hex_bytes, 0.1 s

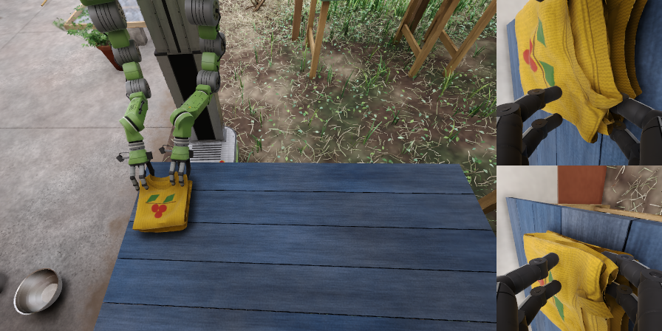R -484 882 501, 9 69 -72, -6 72 69, 45, tips 18 -30 146, 18 31 147, -18 34 146, -18 -31 146. L -338 884 517, -13 69 -71, 2 72 69, 42, tips 19 30 147, 18 -28 146, -18 -28 146, -18 28 146. Base. Camera 1750, -5 83 55, 100 6 0

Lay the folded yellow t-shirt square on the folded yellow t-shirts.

7FE7FA7FA800800800A498008008008008008008007F27FE8008008008067FE7FD800800800C558008158068007D38088007D280880082C80F800800800
